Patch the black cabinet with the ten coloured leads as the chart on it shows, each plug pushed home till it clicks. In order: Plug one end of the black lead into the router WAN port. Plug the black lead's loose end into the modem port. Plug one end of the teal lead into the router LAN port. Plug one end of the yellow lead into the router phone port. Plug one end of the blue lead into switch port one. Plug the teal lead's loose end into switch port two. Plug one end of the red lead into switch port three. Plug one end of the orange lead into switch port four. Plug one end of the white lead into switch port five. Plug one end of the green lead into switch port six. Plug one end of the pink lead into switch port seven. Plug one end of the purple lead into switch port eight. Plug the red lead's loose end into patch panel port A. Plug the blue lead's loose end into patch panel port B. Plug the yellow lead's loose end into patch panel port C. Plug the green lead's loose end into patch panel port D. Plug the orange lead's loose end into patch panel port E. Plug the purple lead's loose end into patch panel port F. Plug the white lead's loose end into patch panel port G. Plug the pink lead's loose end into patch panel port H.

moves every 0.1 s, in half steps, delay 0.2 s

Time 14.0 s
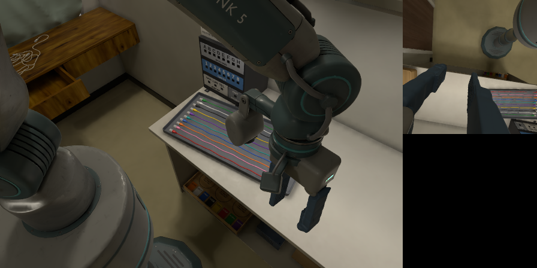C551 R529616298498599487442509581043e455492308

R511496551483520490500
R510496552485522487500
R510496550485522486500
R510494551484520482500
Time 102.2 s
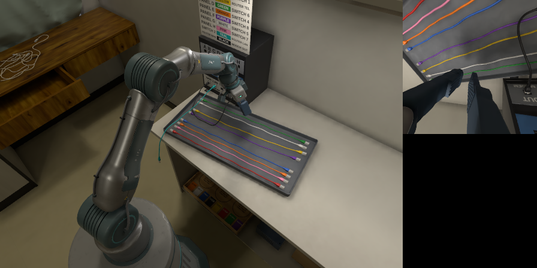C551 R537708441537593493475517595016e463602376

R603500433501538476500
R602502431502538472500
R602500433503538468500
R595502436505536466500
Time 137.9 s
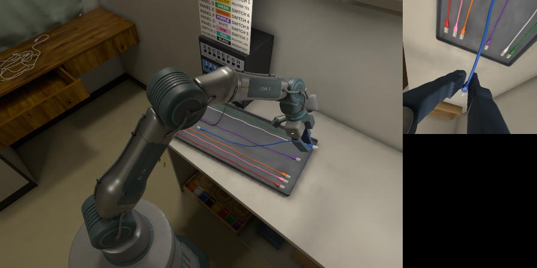C551 R580693383539590482549496587010e479596349

R456400527502492492500
R454400525502494492500
R451400522502494492500
R448400517504492491500
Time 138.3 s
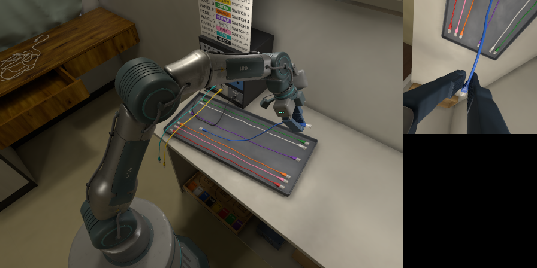C551 R571671389545588486544492590010e466586346

R447402515504492491500
R446402512505492493500
R444404513505492493500
R441406512504492491500
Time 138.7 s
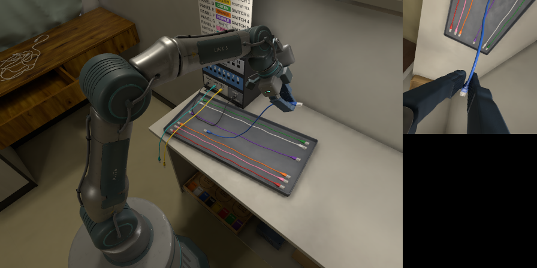C551 R561650393552585491538487592010e453579340

R436410511505492491500
R432412511505490491500
R426416511505488493500
R420422513506488493500
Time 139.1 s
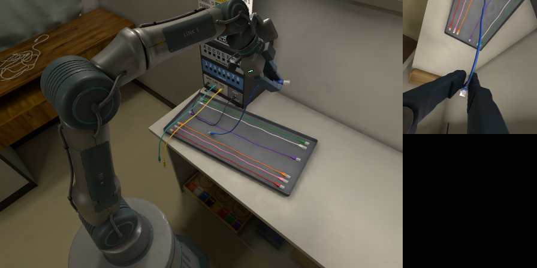C551 R549631396557582497531481593010e441575333

R413434515504486494500
R408444519502484495500
R401452517501482497500
R398458513499480498500
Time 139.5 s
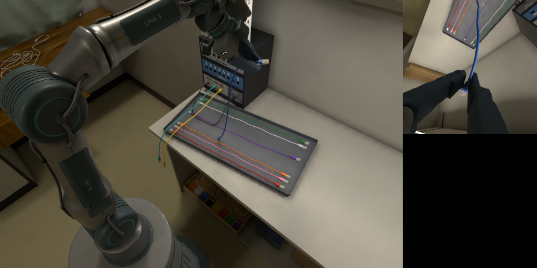C551 R532614399562578505521477595010e429572324

R396464511499478498500
R395468511499476498500
R393470511499476498500
R392472513502474498500
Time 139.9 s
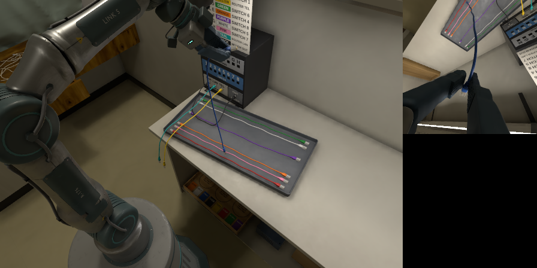C551 R510605403563576514507476597010e420572313

R393476514502472498500
R391478518500470498500
R391482522500470500500
R390484524498470500500
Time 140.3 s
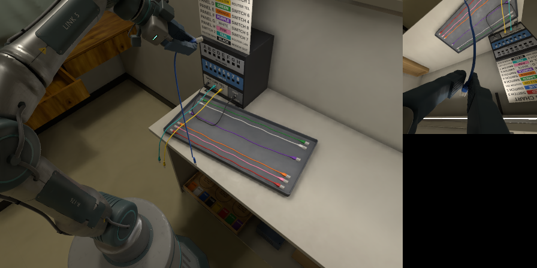C551 R488599406562574526488476596010e417573301

R391486530498468498500
R392492536496468498500
R396498542494468497500
R397502547491470496500
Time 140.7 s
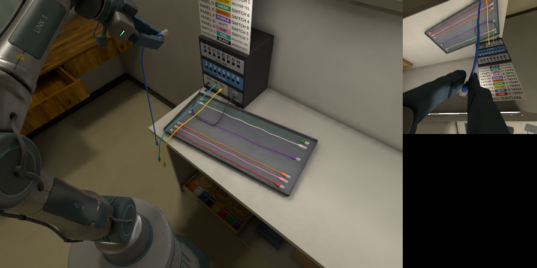C551 R465596411556573538466478592010e420574295

R398508549489472495500
R398514551489474494500
R400522551490474493500
R403524550489476492500
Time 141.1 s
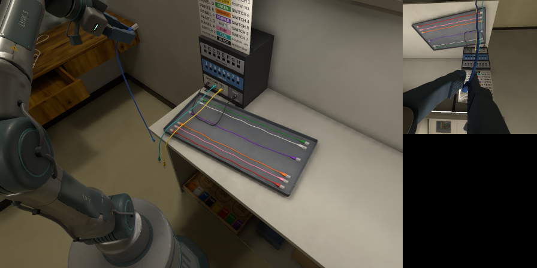C551 R443596420550574545447485583010e425573300

R404528548487478490500
R410530546490482490500
R443520528494488495500
R479506508
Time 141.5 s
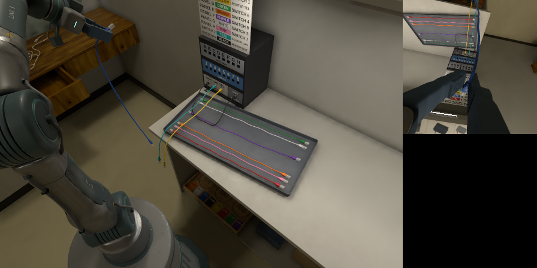C551 R422601431547574547433496574010e423572312

hold
R501496496500500500500
hold
hold
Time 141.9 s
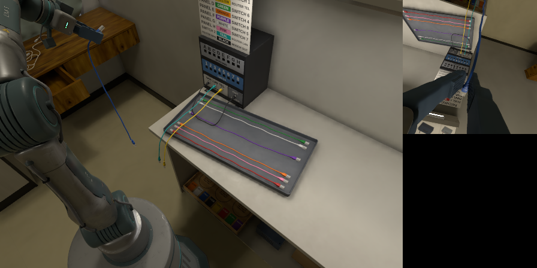C551 R415604435547575548429499571010e422571317

R501498496
hold
R503498494
R504498493
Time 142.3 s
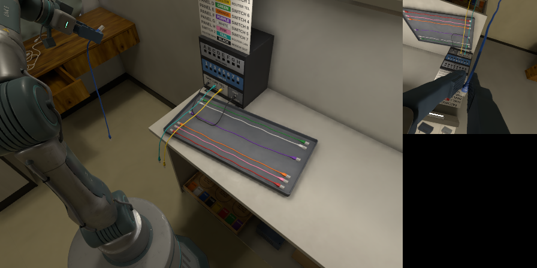C551 R414604435547575547429500571010e421571318

hold
hold
hold
hold
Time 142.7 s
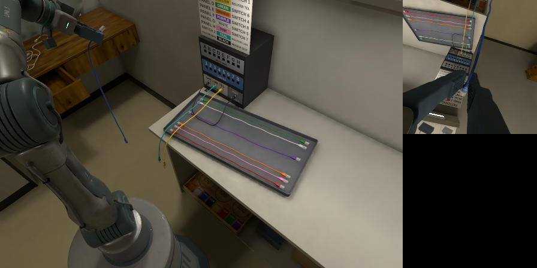C551 R415604435547575547429500571010e422571317

hold
hold
hold
R501544499492492500500
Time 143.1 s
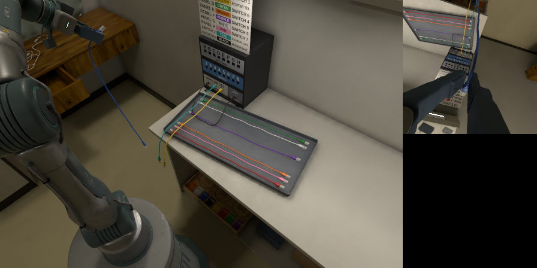C551 R415604435547575547429500571010e422571317

R503590500480486500500
R508612503474486502500
R512608508475488505500
R519604515478490507500
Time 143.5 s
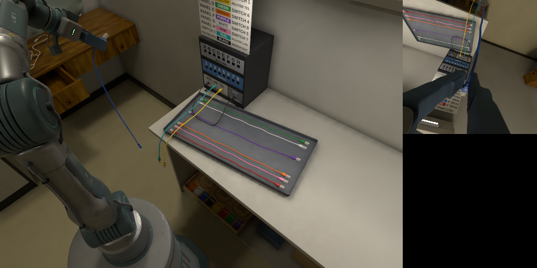C551 R415614435545577544426505567010e421571318

R526598523481492508500
R540584538487498509500
R554568551489502509500
R563558559494504509500
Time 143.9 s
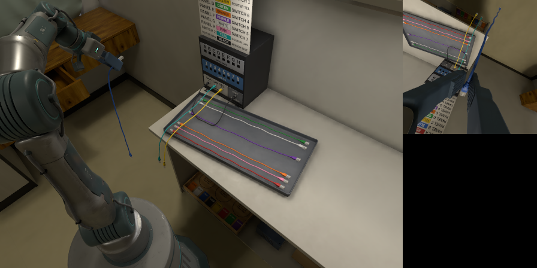C551 R419637439538586534421512560010e420572325

R565554562496506508500
R566548564500506507500
R566546566502506506500
R567542568502506506500
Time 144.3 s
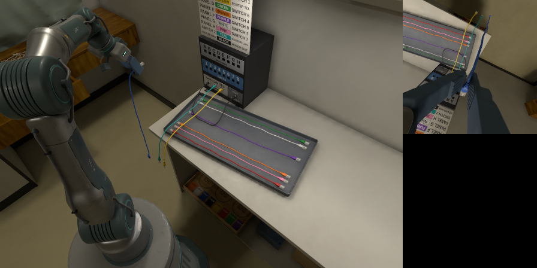C551 R432651451533590527422510561010e420574340

R567540569504506505500
R570540570504504505500
R569542570505504503500
R568546566505504503500
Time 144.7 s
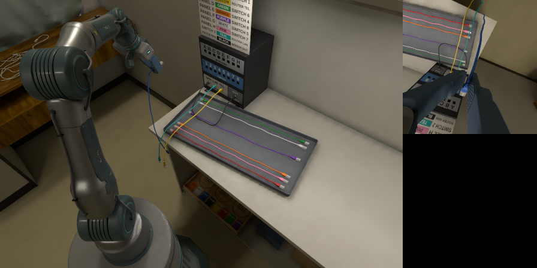C551 R447662466530592526424506565010e424580356

R563552565
R560560559501502502500
R556568557500502503500
R553572554
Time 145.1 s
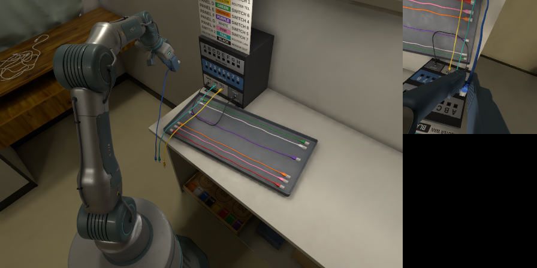C551 R461673481527592527426503567010e430588372

R552574552501502501500
R548574551
R546570547500500500500
R538554538
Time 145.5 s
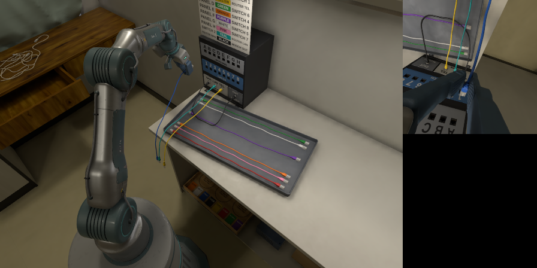C551 R473689493526593525427502568010e437601386

R528538528
R515518513
R506504503
hold
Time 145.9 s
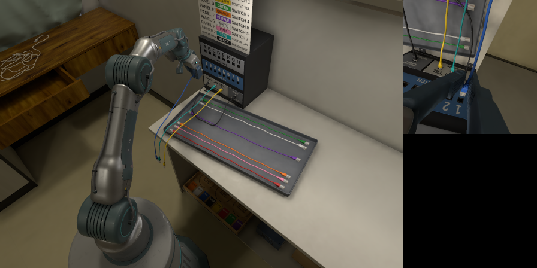C551 R482702502526593525427502568010e442614396

hold
hold
hold
hold
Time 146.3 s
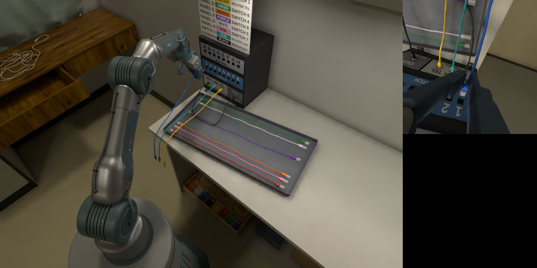C551 R482703503526593525427502568010e443615397

R497496500
hold
hold
hold
